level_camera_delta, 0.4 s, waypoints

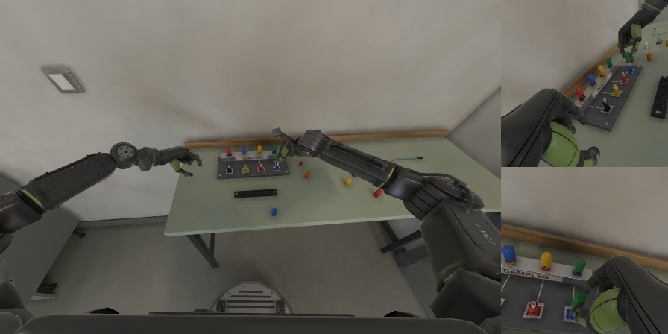R 120 495 488, -33 94 8, 21 -1 98, 7, tips 15 32 124, 15 62 125, 6 45 64, -10 42 57, -22 42 52. L -214 486 419, 45 89 0, -58 29 -76, 22, tips 15 -21 124, 15 -73 125, 6 -44 74, -10 -40 66, -21 -39 60. Base. Camera 580, 0 75 66, 100 0 0

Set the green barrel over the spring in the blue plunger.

R501509500501497502493t500508498i501493498m500500500r500500500l500500500 L500500500t500500500i500500500m500500500r500500499l500500500 B500500500
